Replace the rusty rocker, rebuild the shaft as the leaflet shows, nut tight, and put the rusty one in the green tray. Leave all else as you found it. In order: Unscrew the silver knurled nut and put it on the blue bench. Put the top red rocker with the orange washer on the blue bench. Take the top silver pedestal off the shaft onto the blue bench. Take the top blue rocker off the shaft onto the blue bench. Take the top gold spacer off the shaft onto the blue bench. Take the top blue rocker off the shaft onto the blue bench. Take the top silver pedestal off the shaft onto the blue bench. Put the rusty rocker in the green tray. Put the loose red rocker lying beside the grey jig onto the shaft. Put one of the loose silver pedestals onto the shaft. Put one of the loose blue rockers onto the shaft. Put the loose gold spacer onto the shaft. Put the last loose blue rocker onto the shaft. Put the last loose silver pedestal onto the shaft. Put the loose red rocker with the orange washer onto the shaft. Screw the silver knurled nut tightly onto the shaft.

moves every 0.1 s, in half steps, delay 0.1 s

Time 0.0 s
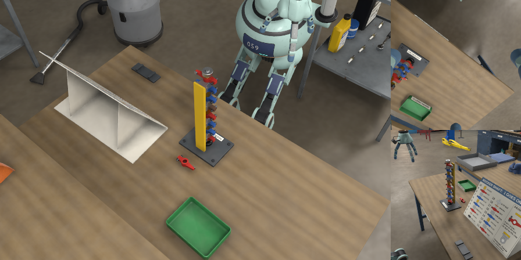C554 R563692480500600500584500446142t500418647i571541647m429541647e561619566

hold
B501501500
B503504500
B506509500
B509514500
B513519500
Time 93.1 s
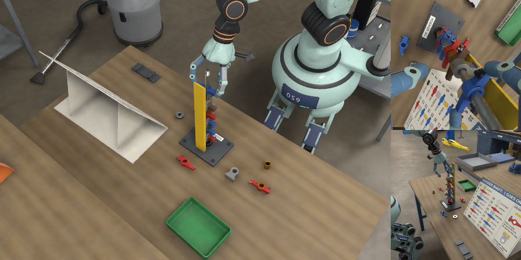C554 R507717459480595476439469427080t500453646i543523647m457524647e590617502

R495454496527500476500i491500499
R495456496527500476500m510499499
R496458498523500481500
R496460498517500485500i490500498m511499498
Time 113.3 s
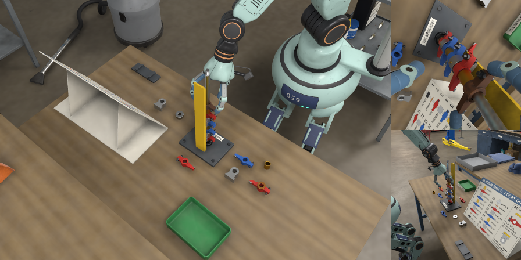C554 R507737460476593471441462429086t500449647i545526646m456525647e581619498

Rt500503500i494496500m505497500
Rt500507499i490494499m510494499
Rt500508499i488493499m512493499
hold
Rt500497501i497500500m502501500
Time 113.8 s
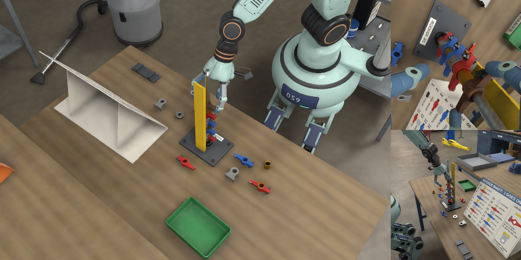C554 R506737459476593471441462429078t500456646i544524647m458523647e581619498

Rt500495501i496500500
Ri495500500
Rm503500500
Ri494499500m504500500
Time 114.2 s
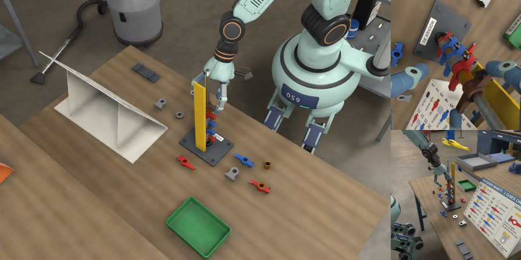C554 R507737460476593471441462429081t500453647i544525647m457524647e581619498

Ri493498500
R498496499m505499500
R498490499i492498500
R498476499i492498499m506498499
R498462499
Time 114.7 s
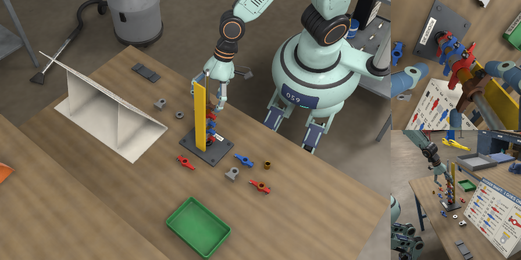C554 R506736459476593471441462429081t500453647i543524647m457524647e581619499

R500454500i491498499
R500448500m507499499
R500446500i490499499
R498444499501498498500
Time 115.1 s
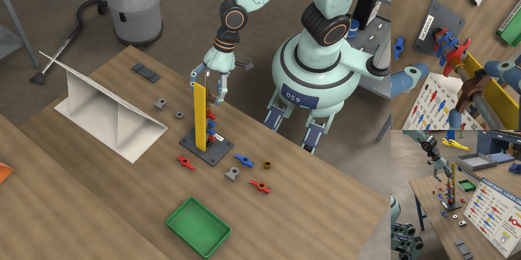C554 R506725459476593471441462429080t500453647i543523647m457523646e587618501

R498450499507498492500i489499499m508499499
R499456497517500485500
R497458497523500481500i489499499
R497456497526500478500i488499499m509499500
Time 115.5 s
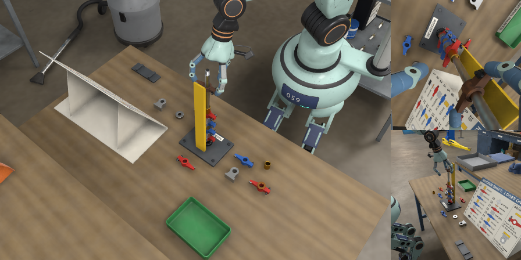C554 R507715460483596479439473426080t500453647i543524647m457523646e590617502

R495456496527500476500
R494458498524500478500m510500500
R496460498520500482500i488499498m511500499
R498462499513500488500i487498498
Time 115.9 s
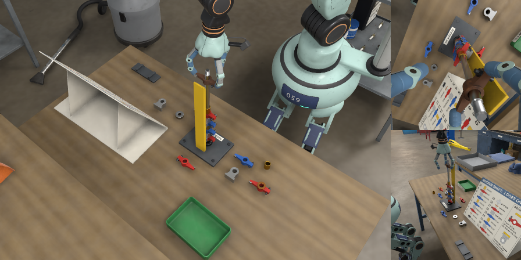C554 R506705460498600498436497423080t500453647i543524647m458523647e583619499

R498460499504500495500i486498498
R500458500497500503500m511499499
R500454500i485498498
R500454500497500501500m512498498
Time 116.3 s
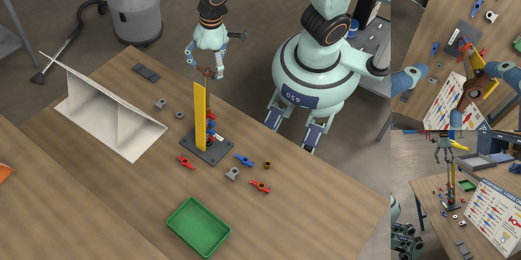C554 R506696460500600500436500423080t500453647i543524647m458524647e582619498

R498472499i485498498
hold
Rm513498498
Ri485497498m514497498
R502498496i484497498
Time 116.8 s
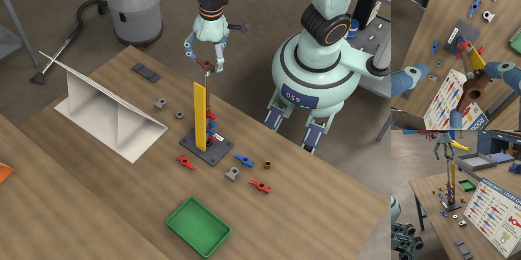C554 R506691460500600500436500423080t500453647i542524646m457525647e583619499

R499490476
R494482452m515497498
R488486424500502500500i484497498
R488496404m516497498
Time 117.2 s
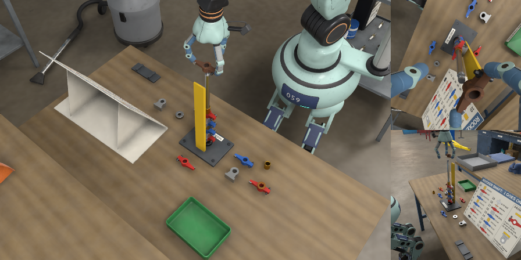C554 R506689455500600500436500423080t500453647i542524647m457524646e581620497

R487514395i483497498
R489530400
R491550412m517497498
R494568424497502501500
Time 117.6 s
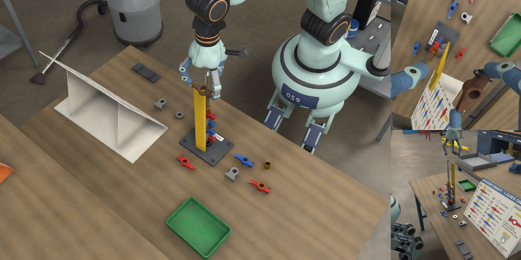C554 R503692433500600501436501424080t500453647i542524647m457524646e571626487

R496582431m518497498
R497586438
R496590440m519497498
R498586441i482497498
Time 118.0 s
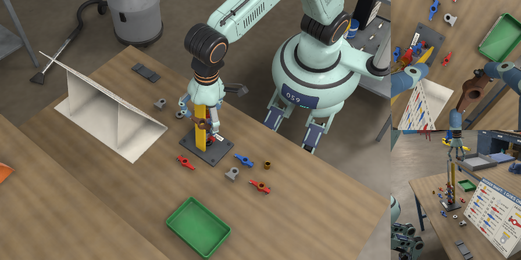C554 R502709418500600500435500424080t500453647i542524647m457524647e564633477

R498586441498502499500i482497497m519496497
R498588441
R496590440i481497497m519497497
R496588440499500502500m520497497
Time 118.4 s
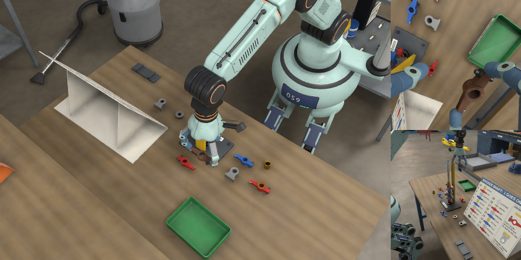C554 R502728404501600500434501425080t500453647i542524647m458524647e558643466

R496586440
R496588440i480496497
R496588440497502501500
R498588443m521496497
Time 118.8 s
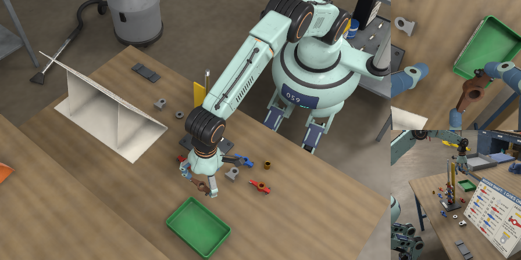C554 R501747391500600501434501425080t500453647i542524647m458524647e553658455

R498588447
R497588455i479496496
R496578472m521497496
R499566487m522497496
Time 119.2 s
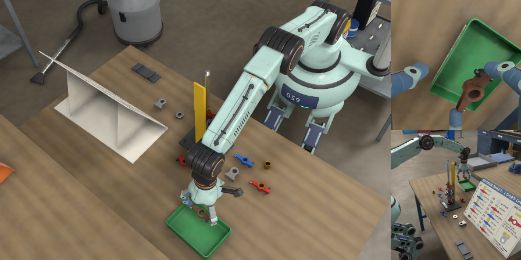C554 R501766380500600500433500425079t500453647i542524647m458523647e549677446

R500536496
R500510500i478496496
hold
Rm523497496
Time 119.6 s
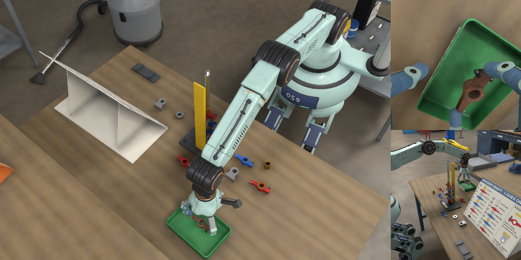C554 R501775378500600500433500425079t500453647i542524647m458524647e548683444

hold
hold
R504520510i477496496
R507542520500502500500i477496496
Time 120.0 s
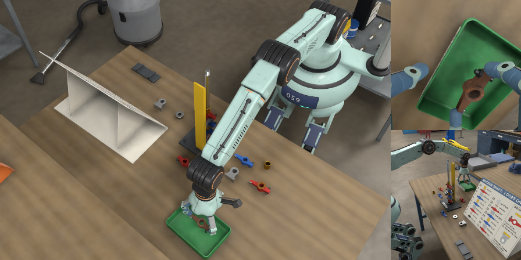C554 R501775378500600499433499425079t500453647i542524647m458524647e548683444

R506544518i477496495m524497495
R503536510
R501524503i476496495
R502516501
